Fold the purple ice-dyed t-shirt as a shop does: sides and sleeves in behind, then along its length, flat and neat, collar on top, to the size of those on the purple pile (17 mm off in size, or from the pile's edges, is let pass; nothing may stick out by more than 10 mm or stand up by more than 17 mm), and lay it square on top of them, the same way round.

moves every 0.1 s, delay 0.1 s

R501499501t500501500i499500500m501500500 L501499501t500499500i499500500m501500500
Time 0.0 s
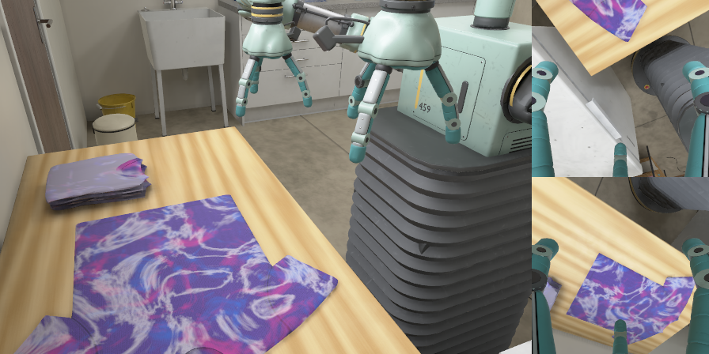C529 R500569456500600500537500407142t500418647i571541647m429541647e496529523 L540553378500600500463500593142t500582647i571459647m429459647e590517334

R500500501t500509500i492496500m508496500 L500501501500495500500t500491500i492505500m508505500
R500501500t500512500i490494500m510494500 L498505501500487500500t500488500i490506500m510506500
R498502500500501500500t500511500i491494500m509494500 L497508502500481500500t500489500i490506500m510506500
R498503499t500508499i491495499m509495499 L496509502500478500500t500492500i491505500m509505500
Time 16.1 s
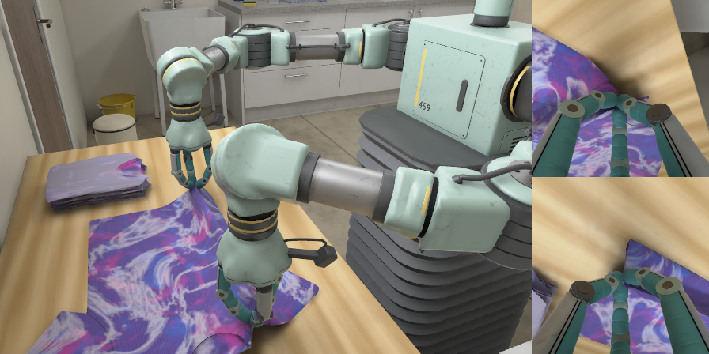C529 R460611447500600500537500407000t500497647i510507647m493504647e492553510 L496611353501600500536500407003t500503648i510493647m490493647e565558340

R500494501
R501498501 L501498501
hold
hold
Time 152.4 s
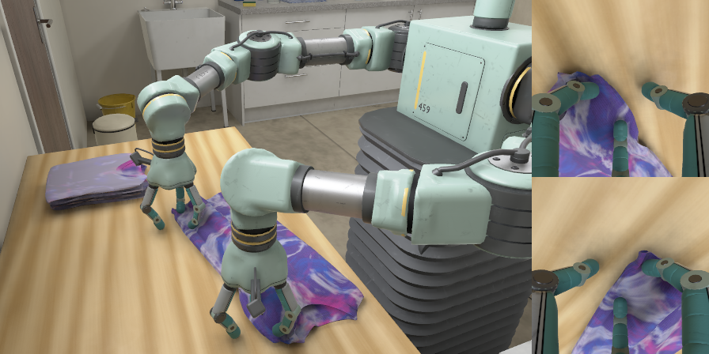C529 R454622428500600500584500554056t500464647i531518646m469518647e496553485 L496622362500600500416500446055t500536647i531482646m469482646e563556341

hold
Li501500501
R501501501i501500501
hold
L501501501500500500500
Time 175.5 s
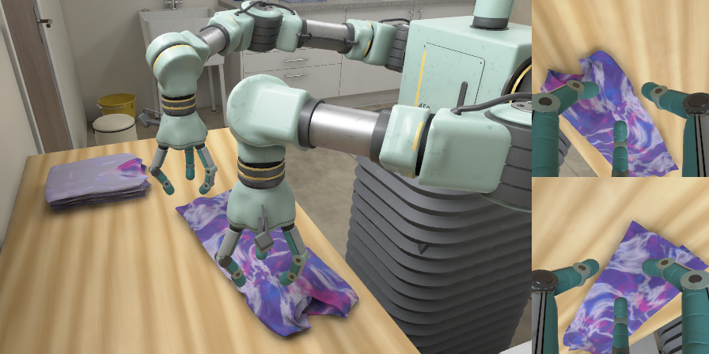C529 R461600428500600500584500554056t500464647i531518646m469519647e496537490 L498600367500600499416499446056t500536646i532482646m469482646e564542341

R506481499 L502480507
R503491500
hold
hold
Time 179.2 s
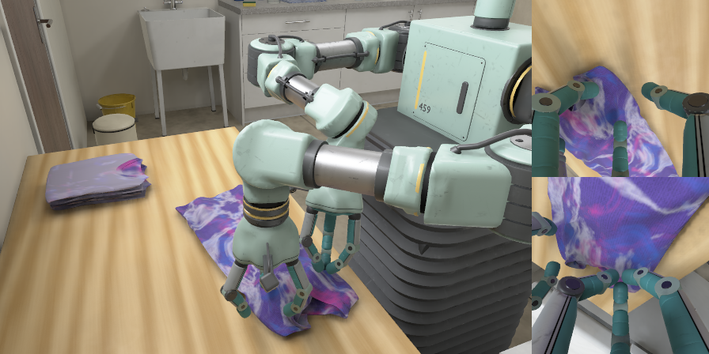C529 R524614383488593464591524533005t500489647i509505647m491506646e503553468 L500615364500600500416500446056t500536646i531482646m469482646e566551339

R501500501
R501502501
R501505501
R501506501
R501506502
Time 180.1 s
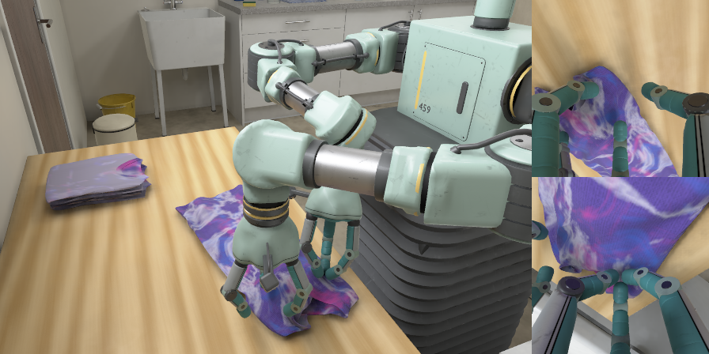C529 R524617383488593464591524533005t500489647i509505647m491506646e503555468 L500614364500600500416500446056t500536646i531482646m469482646e566551339

R500504501
R501503501
R501502501
R501502501
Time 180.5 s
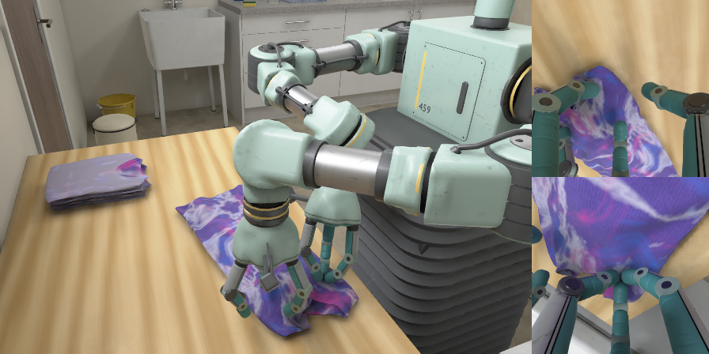C529 R524619383488593464591524533005t500489647i509505647m491506646e503556468 L500615364500600500416500446056t500536646i531482646m469482646e566551339

R501502501
R501502502
R501502501
R500502501
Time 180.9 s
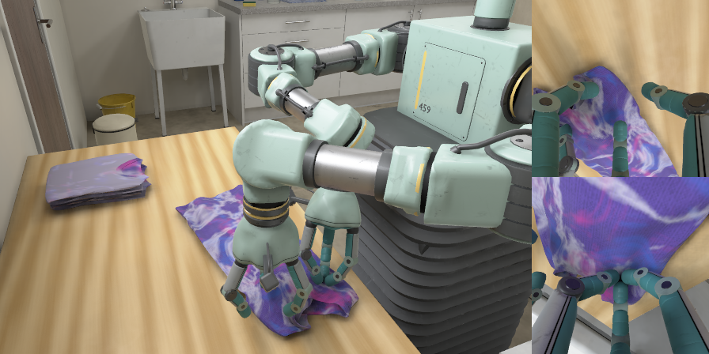C529 R524621383488593464591524533005t500489647i509505647m491506646e503557468 L500614364500600500416500446056t500536646i531482646m469482646e566551339

R500503501
hold
R501503502i501501500
hold
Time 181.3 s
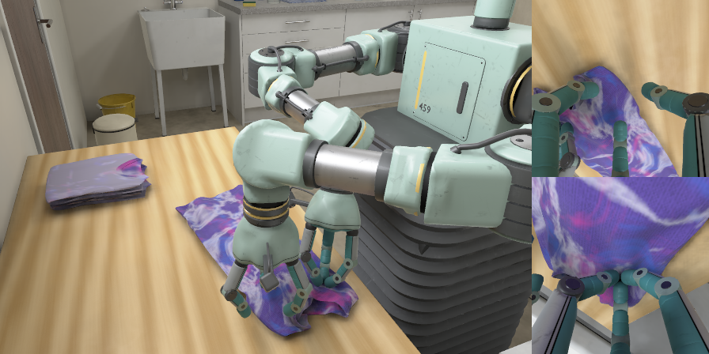C529 R524622383488593464591524533004t500489647i508505646m491506646e503558468 L500614364500600500416500446056t500536646i531482646m469482646e566551339

R501502501i502501501
R500499501i503502502
Rt500499500
Ri504502502
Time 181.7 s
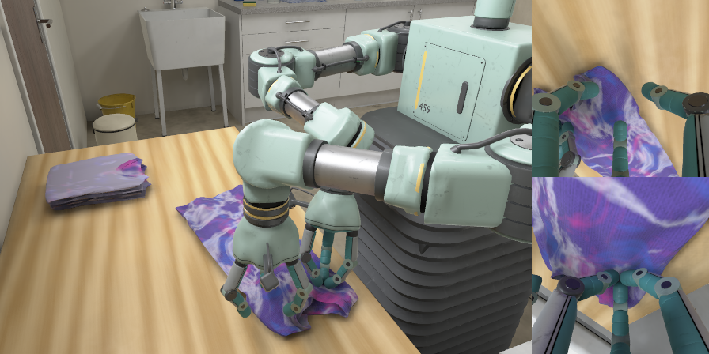C529 R524622383488593464591524533004t500489647i508504645m491506646e503558468 L500614364500600500416500446056t500536646i531482646m469482646e566551339

Ri504502502
hold
Ri504503502
Ri504503503
hold
Ri505503503
R501500501 L501499501
L502503502
R501501501 L503507503
L502509502
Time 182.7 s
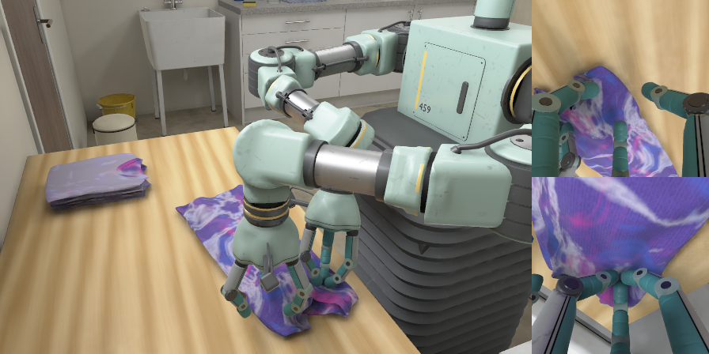C529 R524622383488593464591524533005t500489647i508505646m491506646e503558468 L500615364500600500416500446056t500536646i531482646m469482646e566551339

Ri506504503 L499508500
L498508499
L497508499
L498507498
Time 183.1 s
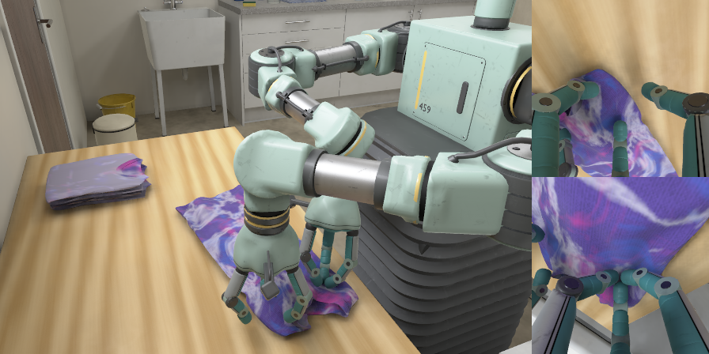C529 R524622383488593464591524533005t500489647i509505646m491506646e503558468 L500618364500600500416500446056t500536646i531482646m469482646e566553339

Rt500501500 L498505498
Ri507505503 L498505497
L498504498
L497503497
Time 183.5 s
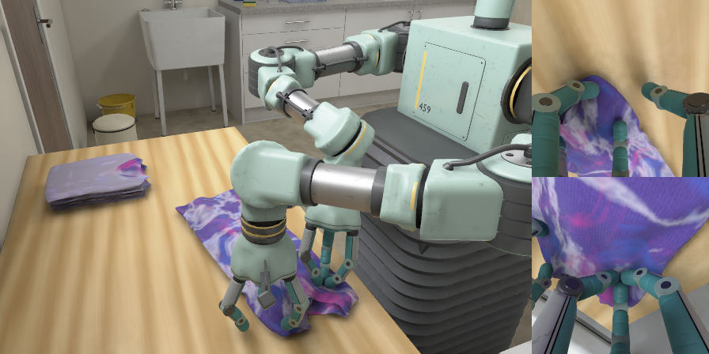C529 R524622383488593464591524533005t500489647i509505646m491506646e503558468 L499621363500600500416500446056t500536646i531482646m469482646e565554340

Rt500499500 L497502498
L497500497
L497499497
Ri507505504 L497499497
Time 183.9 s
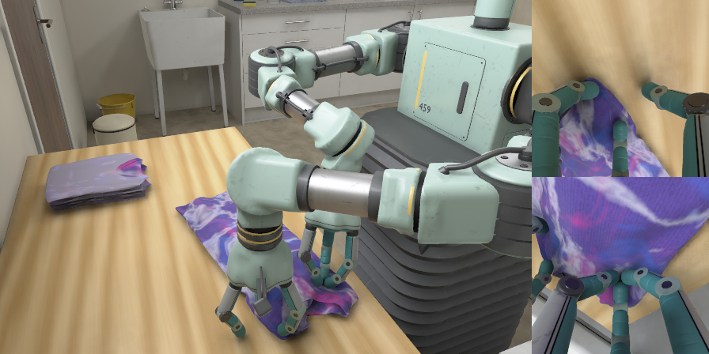C529 R524622383488593464591524533005t500489646i509505646m491506646e503558468 L498622362500600500416500446056t500536646i531482646m469482646e564555340

L497499497
L497499497
Ri508505504 L497498498
L498498499
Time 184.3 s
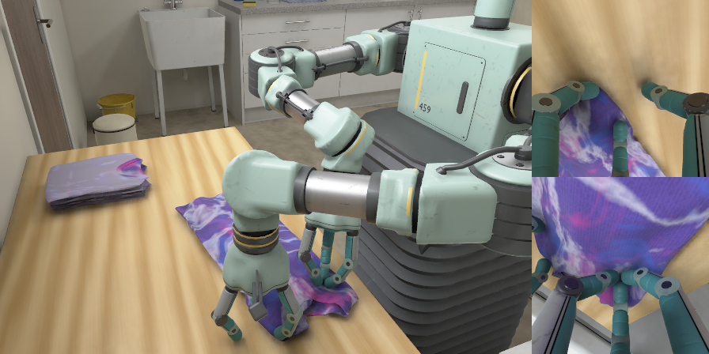C529 R524622383488593464591524533005t500489646i509505646m491506646e503558468 L496622360500600500416500446056t500536646i531482646m469482646e564555341

hold
Ri508506504
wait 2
L501493502
L502487503
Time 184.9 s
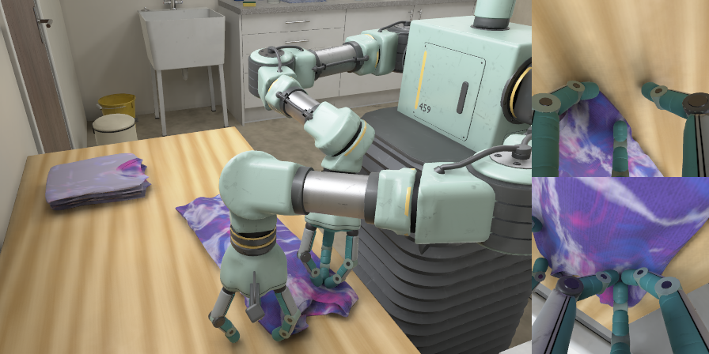C529 R524622383488593464591524533005t500489646i509505646m491506646e503558468 L496622360500600500416500446056t500536646i531482646m469482646e563555341

L505485506
L508488508
Ri509506504 L509494508
L508500507
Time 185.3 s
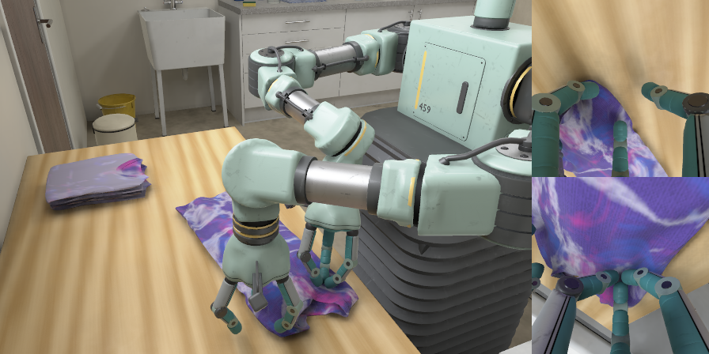C529 R524622383488593464591524533005t500489646i509505646m491506646e503558468 L497619361500600500416500446056t500536646i531482646m469482646e564553340

L505505505
L503508504
L501508502
L501507502
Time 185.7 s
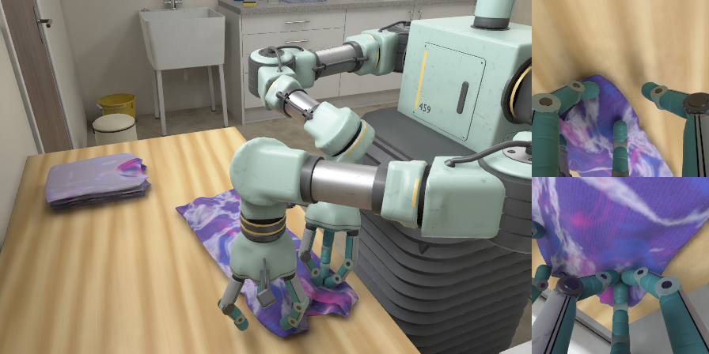C529 R524622383488592464591524533005t500489646i509505646m491506646e503558468 L499620363500600500416500446056t500536646i531482646m469482646e565554340

L500504501
hold
hold
L501499501
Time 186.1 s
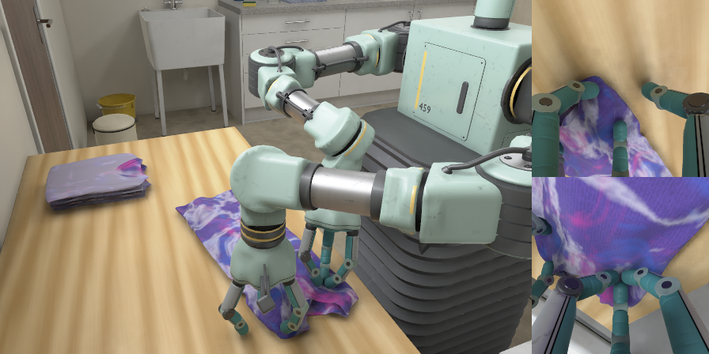C529 R524622383488592464591524533005t500489646i509505646m491506646e503558468 L499622363500600500416500446056t500536646i531482646m469482646e565555340

hold
Ri509507504
hold
L501499501
L501500501
hold
L501501501
hold
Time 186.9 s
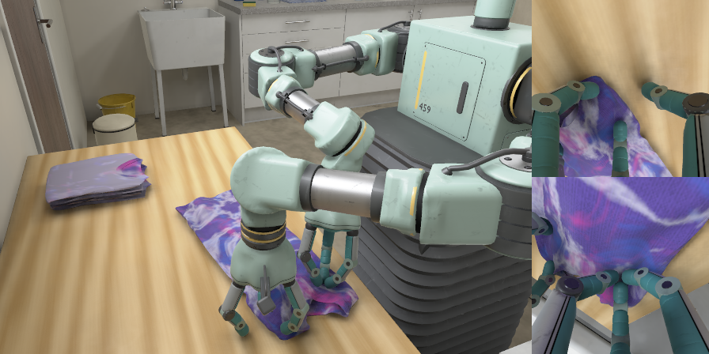C529 R524622383488592464591524533006t500489646i509506646m491506646e503558468 L499622363500600500416500446056t500536646i531482646m469482646e565555340

L501501501
hold
Ri509506504
Li501499501
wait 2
L500500501
Ri510506504 L499500500i502499501m500500501
L498500499
L497500498
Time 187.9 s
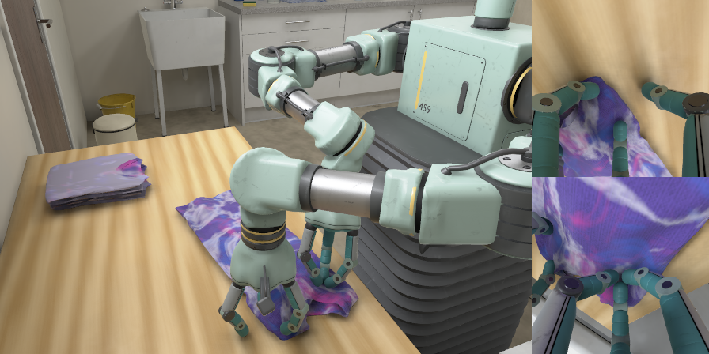C529 R524622383488592464591525533006t500489646i509506646m491506646e503558468 L499623363500600500416500446056t500536646i531482646m468482646e565555340

L497500497
L497500497
L497500497
L497500497i502501500m501502499
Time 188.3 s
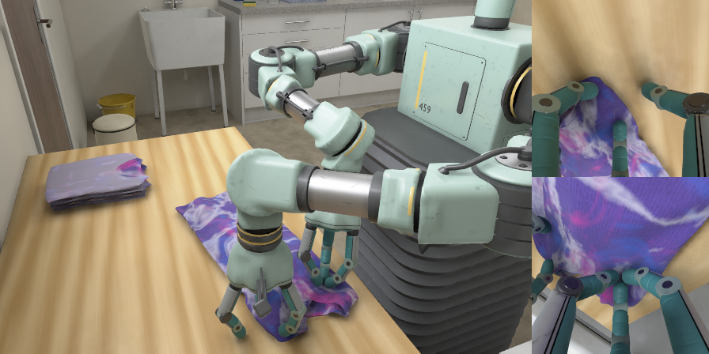C529 R524622383488592464591525533006t500489646i510506646m491506646e503558468 L498623362500600500416500446057t500536646i531481647m468481647e564555340

Li502502500
hold
hold
Ri509506505
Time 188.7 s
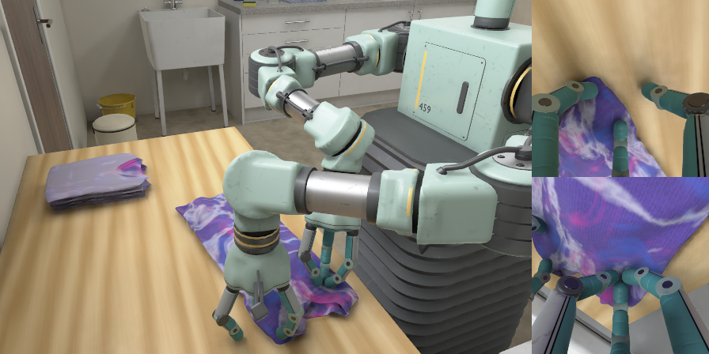C529 R524622383488592464591525533006t500489646i510505647m491506646e503558468 L497623361500600500416500446056t500536646i532481646m469483646e564555341

Li501503500
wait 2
R500494502 Lm499500500
R499487501 Lm499499500
R495479499500500505500 Li501502501
R490477496500499510500i505503501
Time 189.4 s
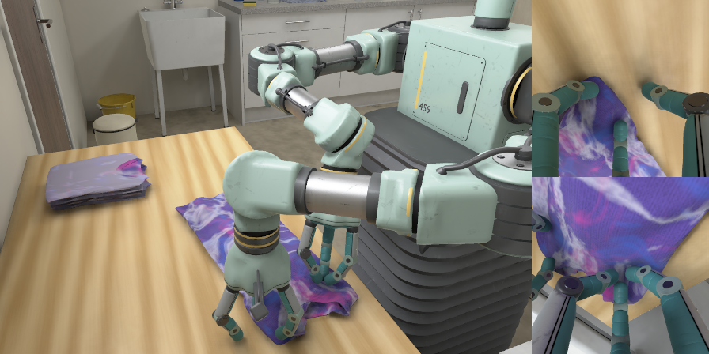C529 R524619383488593464591524533010t500489646i515509650m491506646e503557468 L497623361500600500416500446056t500536646i532482646m469482646e564555341

R486482494500499514500i497498498
R484489493500498514500i493495496
R483494493501499514500i493495496
R484497493500498513500i495497497 Li501501500
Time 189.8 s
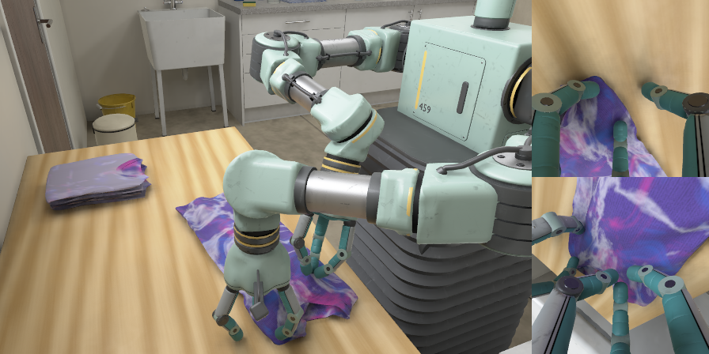C529 R518614381475590464586538534009t500489647i513508648m491506646e504550465 L497623361500600500416500446056t500536646i531483647m469482646e564555341

R489503496500499510500 L500500501
R495511499
R500515501
R501515501
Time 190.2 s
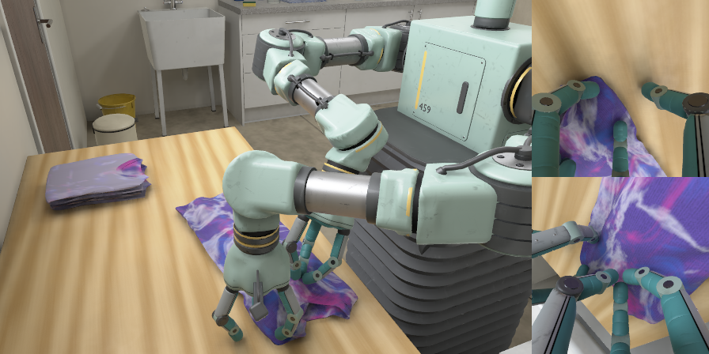C529 R514616379466587464581547535006t500489647i510506646m491506646e506548463 L497623360500600500416500446056t500536646i531483647m468482646e564555341

R501509501
hold
R500500501
Ri499500501
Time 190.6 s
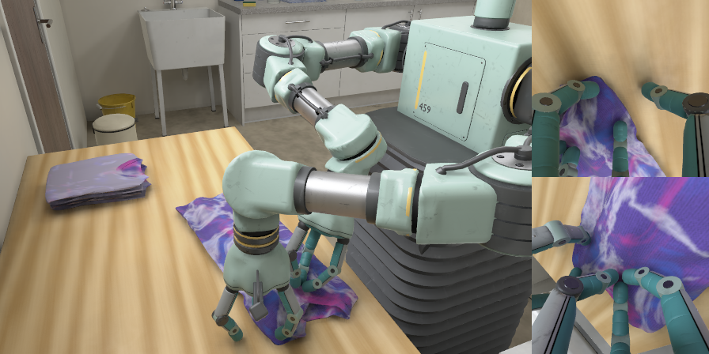C529 R514619379466587464581547535006t500489647i510506646m491506646e506551462 L497623361500600500416500446056t500536646i532482647m468482646e564555341

Li501500500
hold
Li500500501
R501500501
R501501501
R500502501
R500502501
R500502501i501500500 Li501500500
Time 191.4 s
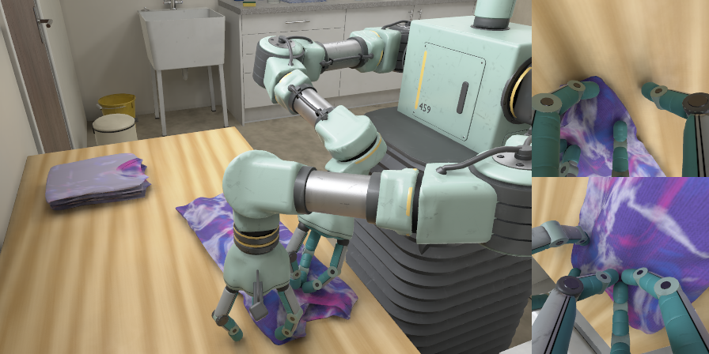C529 R514620379466587464581547535005t500489646i509505647m491506646e506552462 L497623360500600500416500446056t500536646i531482647m468482646e564555341

R501502501
R501503501i501501500
R500503501
R500503501
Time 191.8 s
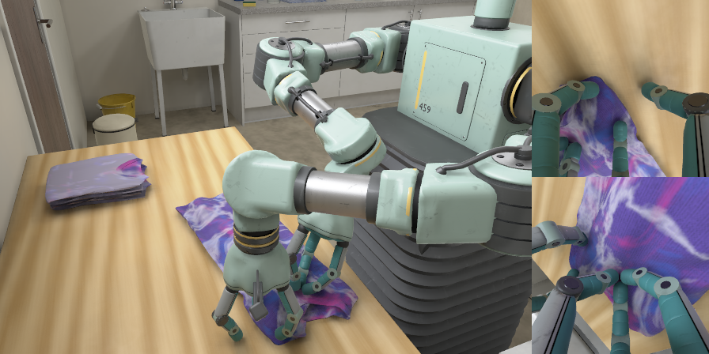C529 R514621379466587464581547535005t500489646i509504646m491505646e506552462 L497623360500600500416500446056t500536646i531482647m468482646e564555341

R500504501i502503501
R500504501m499500500
R500505501i503504502
R500499501i504505503 L500499501
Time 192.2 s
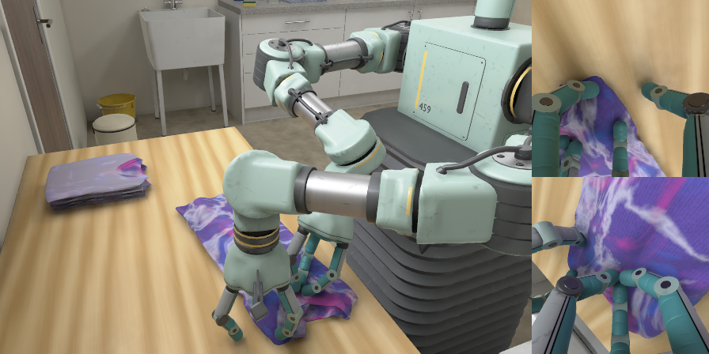C529 R514622379465587464581547535004t500489646i507503645m491505646e506553462 L497623361500600500416500446056t500536646i532482647m468482646e564555341

Li500499500
Ri505506504m500502501
Ri505506503 L501499501
Ri505506503
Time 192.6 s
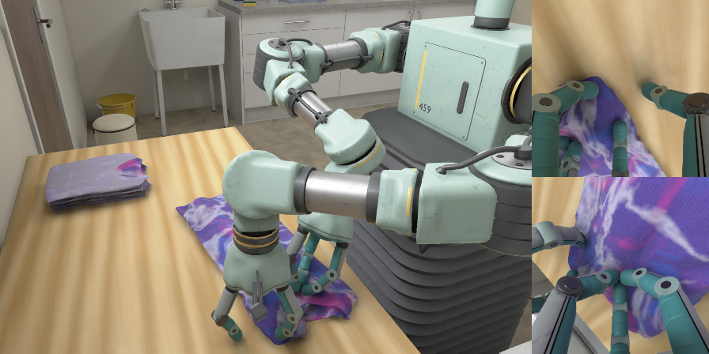C529 R514621379466587464581547535005t500489646i508504646m491505646e506553462 L497623360500600500416500446056t500536646i531481647m468482646e564555341

Ri505506503
Ri505506503
Ri506506503 Li500501500
R501502502i506506504m499501501
hold
hold
Ri507507504m499500500
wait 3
Ri508508504
R501503501 L500500501
L499500500i500499500
L498500499
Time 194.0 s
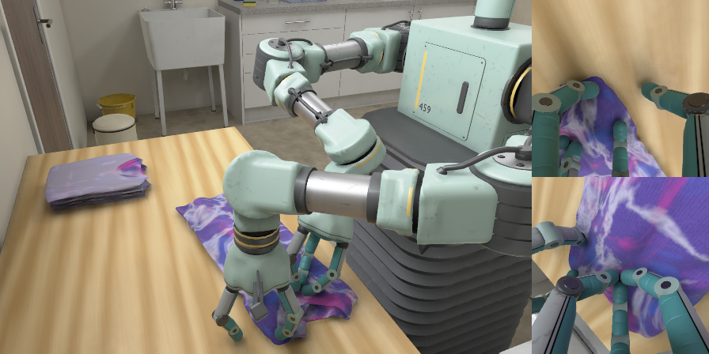C529 R514621379465586463581547535005t500489646i508504646m490505647e506553462 L497623360500600500416500446056t500536646i531482646m468482646e564555341

Ri508509504 L497500498
L497500498i500501500
Ri509509504 L497500498
L497500498
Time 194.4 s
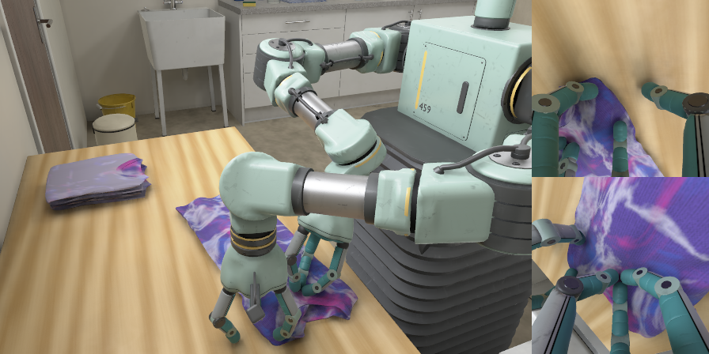C529 R514621379465586463581547535005t500489646i509504646m490505647e506553462 L496623360500600500416500446056t500536646i531481646m468481646e563555341

Ri509510505 L497500498
L497500498i501502501m501501501
L497500498i501503501
Ri509510505m500501500 L498500498
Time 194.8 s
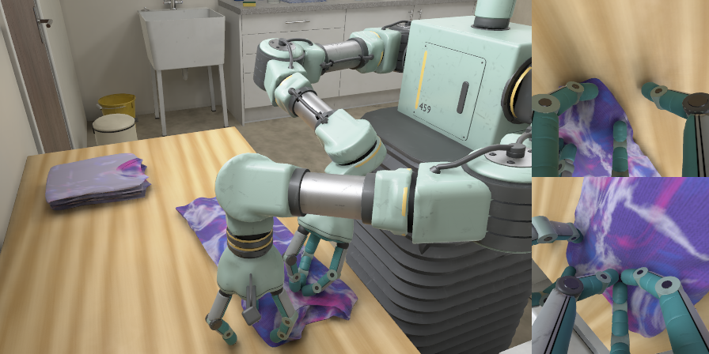C529 R514621379465586463581547535006t500489646i509505646m490505647e506553462 L495623359500600500416500446056t500536646i531480646m469481647e562555342

hold
Li501503500
Ri509511505 Lm500502499
Rm499502501 Li502503500
hold
Lm500502500
R501496502t500491500i518516504m491506500 L500493500
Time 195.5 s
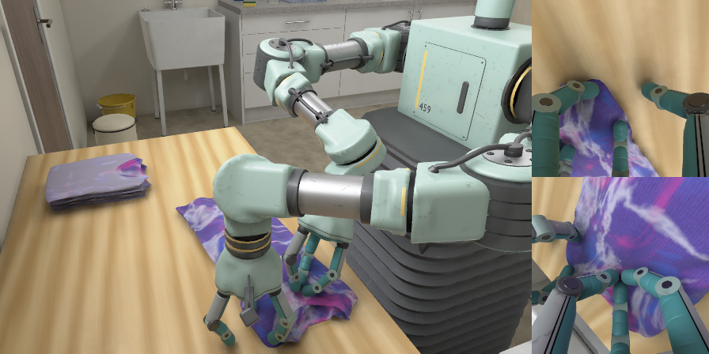C529 R514621379465586463581547535006t500489646i509505646m490506647e506553462 L494623359500600500416500446055t500536646i531482647m469482646e562555342

R501485502t500483500i528522503m482511500 L500482500m500501500
R500478506501502498500t500483500i532524501m478513499 L500475501
R498478513503504496500i528519499m488506500 L501475503i499499500m500499500
R497481522504506494500t500495500m497501500 L502480505i499498500
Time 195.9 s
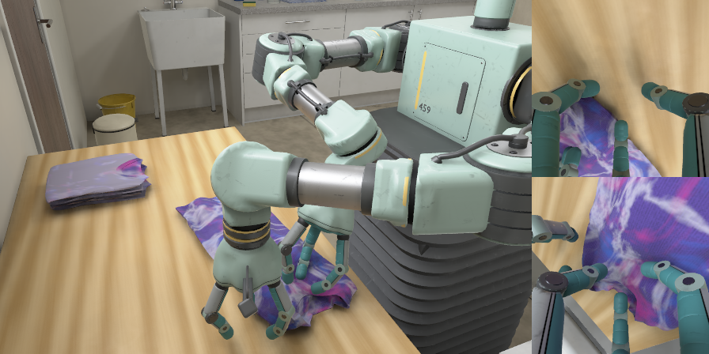C529 R514617379466587465582546535049t500473647i532523648m473516646e506550462 L494617358500600500416500446055t500536646i533484647m469483646e562553342

R496482527506508492500i507503498 L502483505
R495482531507509490500i491491500 L502482506i499499500
R494480533508511488500i485487500 L502481506
R493479536508511488500i485488500 L502479507
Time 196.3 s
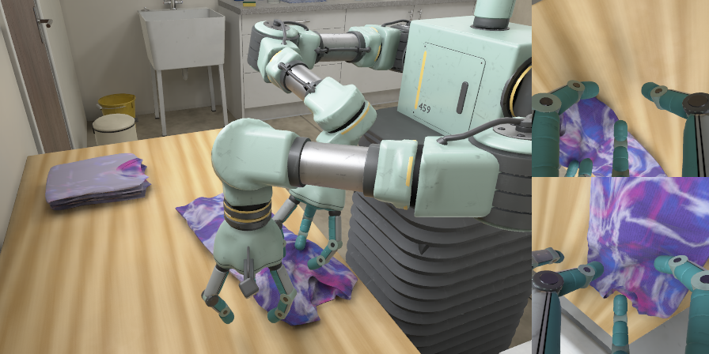C529 R513611389472592474589535529056t500470647i539525647m473515647e504545467 L494612360500600500416500446056t500536646i532482647m469483646e563549342

R493478538508512487500 L501478507
R493478538508512487500 L502478507
R493478538508512487500 L502478507
R493479536508512488500i499499500 L502480507
